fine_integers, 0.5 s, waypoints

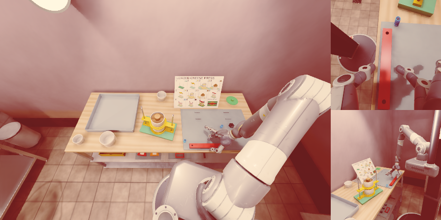R 425 -35 72, -15 44 -89, 94 33 0, 54, tips 0 -40 176, 30 125 156, 0 38 178, -30 123 159. Base. Head 19 55. Camera 8 180 980, 54 19 -82, 33 -94 0
42489,-3478,7153,-15770,-22234,-3881,5448,0,-4008,17558,3034,12519,15633,0,3770,17761,-3035,12282,15874,0,0,0,3390,9659

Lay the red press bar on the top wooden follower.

42240,-2748,5407,-15965,-22249,-3821,4546,0,-3508,17558,3034,12604,15585,0,3370,17761,-3034,12481,15687,0,5,1,3385,9659
